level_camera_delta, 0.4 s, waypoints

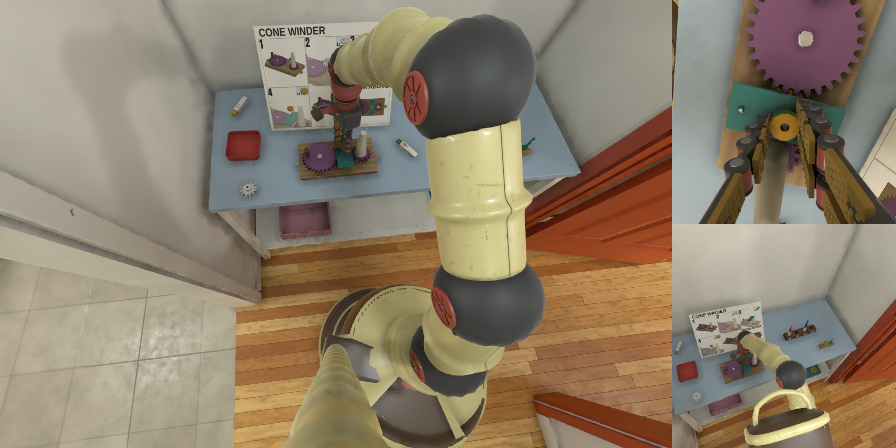R 27 711 538, 0 100 0, -40 1 92, 25. Camera 787, 0 93 36, 100 0 0

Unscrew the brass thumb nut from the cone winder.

R501500501499391501475
